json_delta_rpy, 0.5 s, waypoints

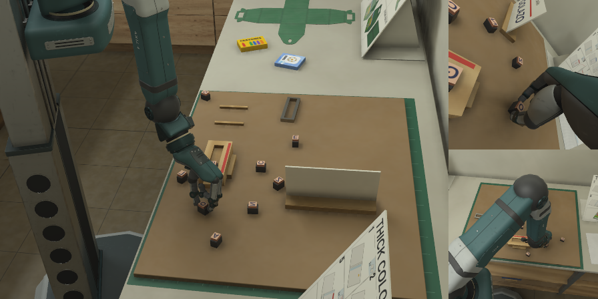R 321 -409 36, -14 -15 -98, 73 -68 0, 11, tips 15 27 124, 15 63 126, 6 44 72. Base. Camera 282 -1461 960, 7 80 -59, 99 -13 -6

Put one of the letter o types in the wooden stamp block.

{"arm": {"position": {"x": 0.7, "y": 2.2, "z": -1.5}, "rotation": {"roll": -11.2, "pitch": 9.9, "yaw": 16.2}, "grip": 0.08, "thumb": {"thumb_x": -0.3, "thumb_y": 2.3, "thumb_z": -0.5}, "index": {"index_x": 0.3, "index_y": -2.1, "index_z": -0.3}, "middle": {"middle_x": -0.1, "middle_y": -0.1, "middle_z": -0.2}}}
